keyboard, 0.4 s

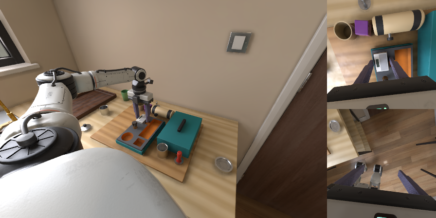R 309 274 -63, 0 100 0, 58 0 -81, 128. L -120 460 581, 0 100 0, 89 0 -46, 61. Base. Head 54 34. Camera 1276, 0 57 82, 100 0 0

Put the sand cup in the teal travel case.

L> a2 r18 w8 i1 q6 l1 z5
